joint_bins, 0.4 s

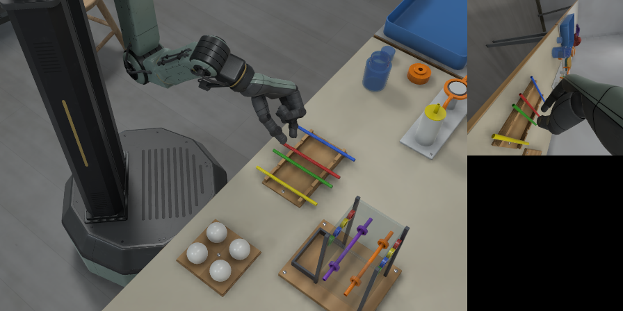R joints 54 -5 139 28 -89 -92, 410 -301 854, 30 -66 -68, 85 51 -12, 2, tips 19 41 149, 21 72 150, 8 52 90, -13 48 80. Torso joints 523. Base. Camera 217 -1129 1903, 5 59 -80, 100 -9 -1

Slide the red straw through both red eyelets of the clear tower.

135 111 120 153 128 87 5 128 128 128 128 128 128 128 128 128 128 128 128 128 128 128 128
